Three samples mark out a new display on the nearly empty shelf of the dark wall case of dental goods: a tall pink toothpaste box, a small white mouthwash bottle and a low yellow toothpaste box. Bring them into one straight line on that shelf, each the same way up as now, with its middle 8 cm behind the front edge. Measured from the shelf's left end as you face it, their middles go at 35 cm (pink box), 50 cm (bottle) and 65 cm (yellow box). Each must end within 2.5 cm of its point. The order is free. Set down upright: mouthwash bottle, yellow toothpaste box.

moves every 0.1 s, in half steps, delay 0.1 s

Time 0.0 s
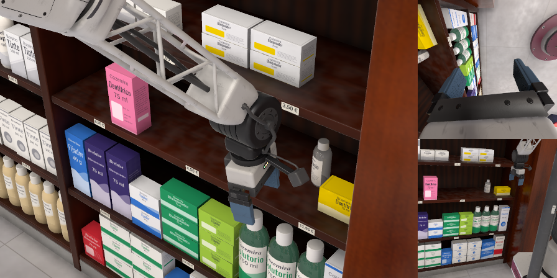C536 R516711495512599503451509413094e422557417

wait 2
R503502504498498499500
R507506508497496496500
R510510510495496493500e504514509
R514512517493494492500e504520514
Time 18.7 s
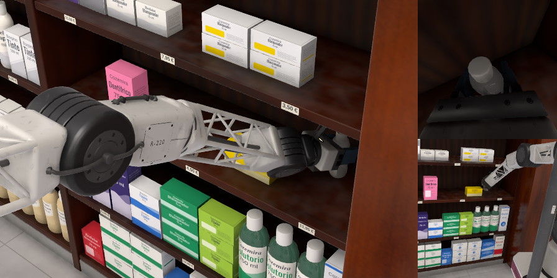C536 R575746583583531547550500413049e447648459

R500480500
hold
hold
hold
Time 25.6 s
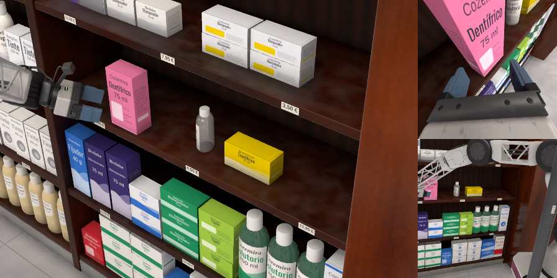C536 R425745633594534505505500400081e376643499

R517504539500524504500
R520506539500526504500
R519506531501526503500
R520504518499526502500
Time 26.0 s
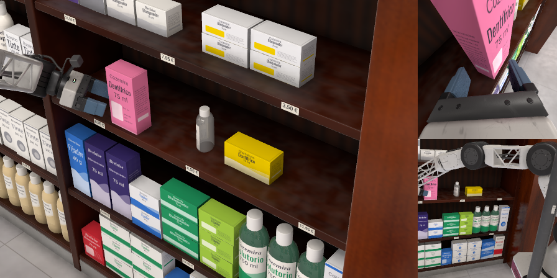C536 R428746640593537490489500401077e378652508

R521502507499528502500e516544529
R524502498500530500500
R525502493500534500497
R524502490500534500496
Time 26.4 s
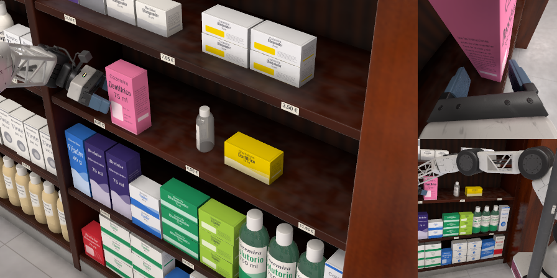C536 R433746642588538470468500405077e381661515

R522500489500530500500
R521500487500526500500
R519502487500524500497
R515500490500520500500
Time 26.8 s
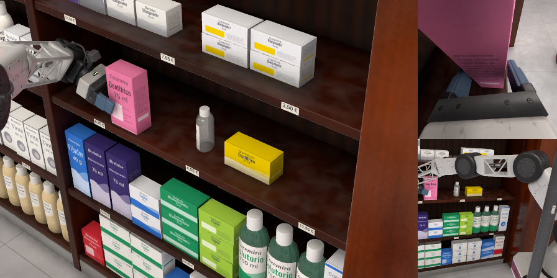C536 R438747640579538451447500415073e386667520

R513502489500516500497
R512500491501512498500
R511500492500508500497
R505502496500504500500
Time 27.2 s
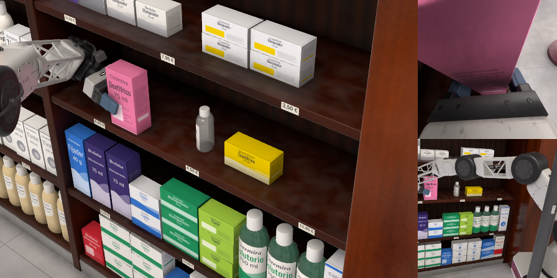C536 R441746637572538442437500422067e389670522

R501500498500502500500
hold
R500500500500500500497
R500500500500500500496
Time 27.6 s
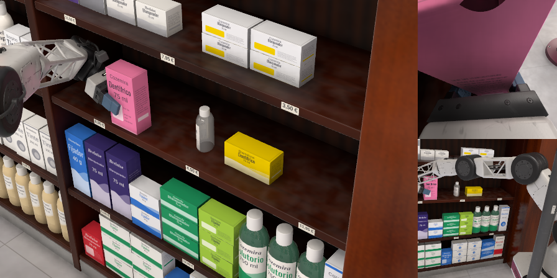C536 R441747637571538440435500424064e390670522

hold
R500500500500500500497
hold
R500500500500500500497
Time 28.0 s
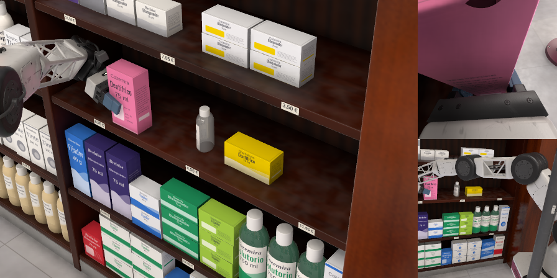C536 R441747637571538440435500424057e390670522

hold
hold
hold
R500488500
R500478500e498494495
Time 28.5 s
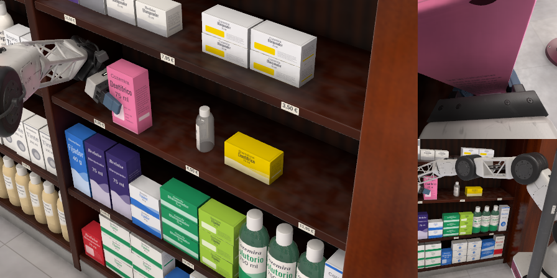C536 R441747637571538440435500424055e390670522

R500480500
R500492500
hold
hold
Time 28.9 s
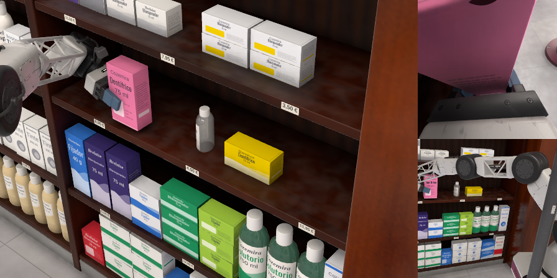C536 R441744637571538440435500424055e390669521

R510496499
R523494497
R540494495
R552494493
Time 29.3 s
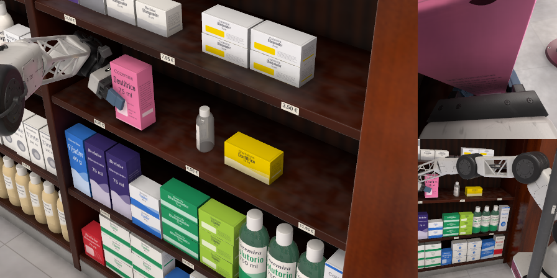C536 R445743636571538440435500424055e391669521

R562496491
R562498491
R551504492
R538508494
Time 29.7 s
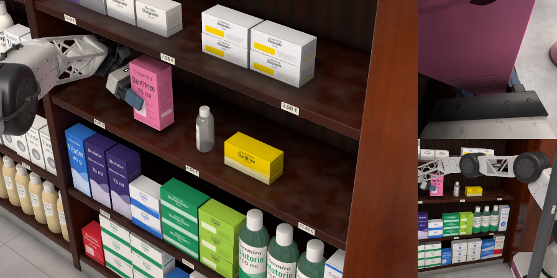C536 R457743634571538440435500424055e397668520

R523514497
R510516499
R502514501
R500508500
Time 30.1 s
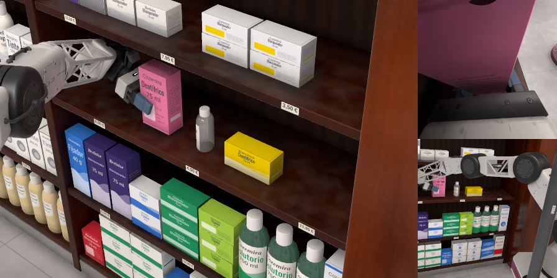C536 R462746634571538440435500424055e400669520

R498504499498500499500
hold
hold
R500502500500500500539
hold
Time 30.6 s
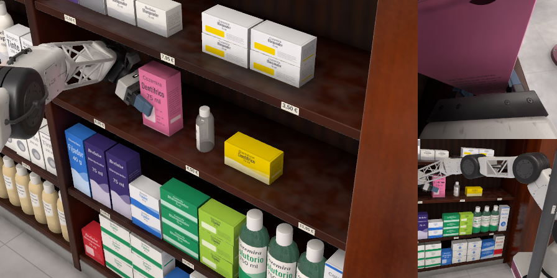C536 R462747634571538440435500424055e400670521

hold
hold
R500500500
hold
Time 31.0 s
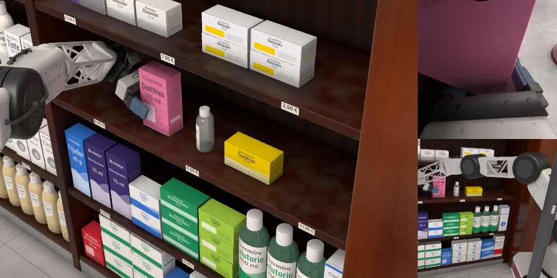C536 R462747634571538440435500424092e400670521

hold
hold
R492500507500494500500e493504496
R483498514500488500500
R476498519500482500500
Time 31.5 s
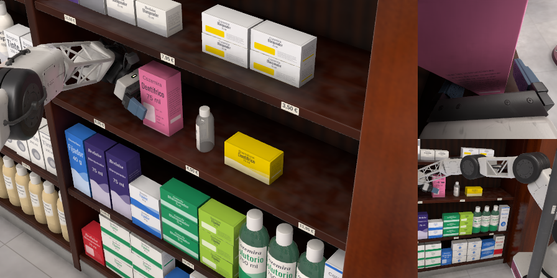C536 R460747635572538442438500422094e400670520

R470496520500476500500
R462496518502472501500
R460496514502470501500
R458494506503474504500
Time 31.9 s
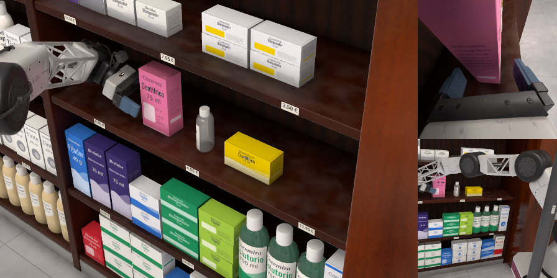C536 R454746638582538456453500412094e394666519

R454494492503482506500
R443488475505490512500
R432488457506494515500
R426482447506498517500e468412455
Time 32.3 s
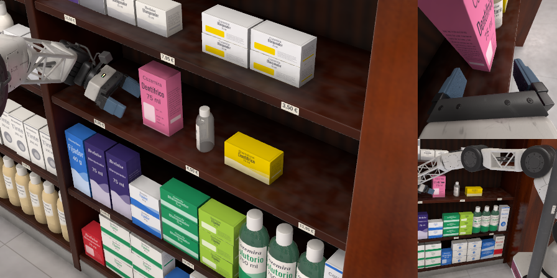C536 R442744635584544468464500407094e388656513

R423484441507498520500e469410453
R428484444505500519500
R441488453505500516500
R457490467505500512500
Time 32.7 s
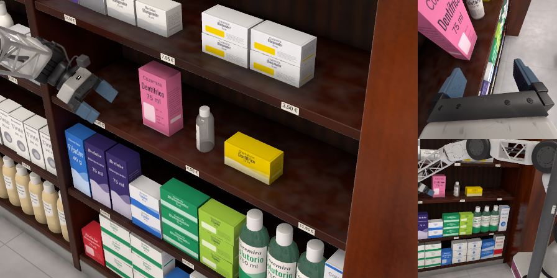C536 R427741624578556471466500406094e381638502

R472492477502500508500
R486496488
hold
R500502500500502500500
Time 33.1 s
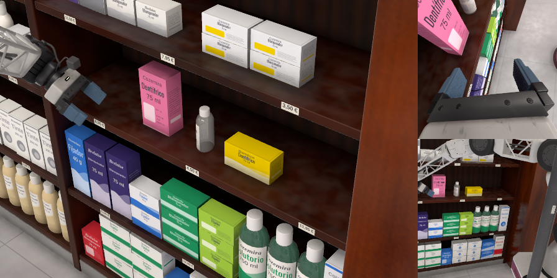C536 R421740619575560473466500406094e379632497

hold
hold
hold
hold
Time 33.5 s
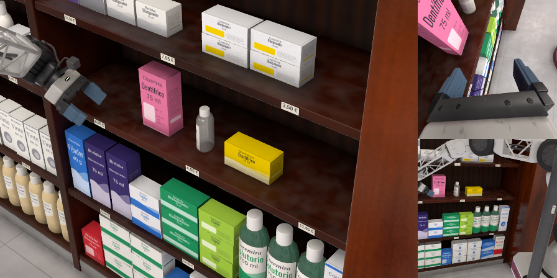C536 R421740620575560472465500406094e379632498

hold
hold
hold
hold
